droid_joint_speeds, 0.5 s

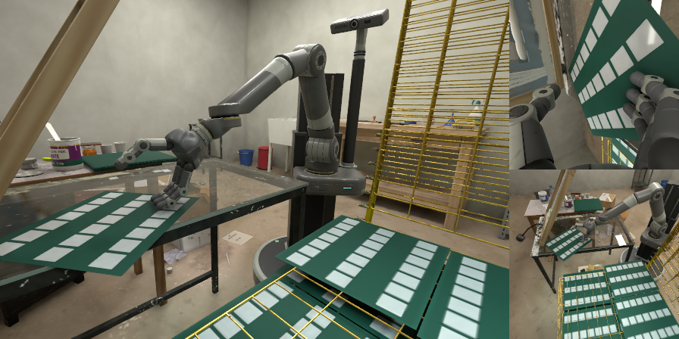R joints 30 25 -15 100 -75 5 -97, 595 -549 851, 49 -66 -57, -34 45 -82, 112, tips 0 -69 176, 30 66 178, 0 66 178, -30 66 178. Torso joints 476. Camera 1198 -248 1041, -97 -4 -24, -5 100 2

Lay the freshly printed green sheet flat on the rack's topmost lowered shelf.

[0.37, -0.05, 0.29, 0.05, -0.34, -0.51, 0.13, 0.23, 0.000, 0.000, 0.000, 0.000, 0.002, -0.001, 0.000, 0.002, -0.001, 0.000, 0.003, 0.000, -0.001]
